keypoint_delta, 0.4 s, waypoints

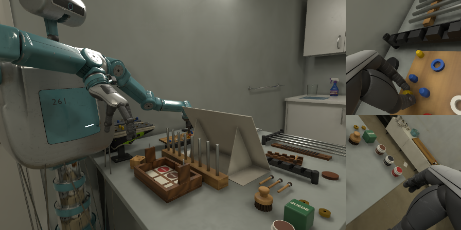R -160 142 540, 0 100 0, 78 0 -63, 96, tips 15 -12 123, 21 106 124, 4 106 125. L 99 387 1395, 0 100 0, -2 0 -100, 1, tips 15 -35 124, 16 -59 125, 6 -44 65. Base. Camera 416, -1 18 98, 100 4 0

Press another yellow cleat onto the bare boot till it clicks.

R500500500 L499471498500499504500499495t501495499i501505499m500500499 B500500500
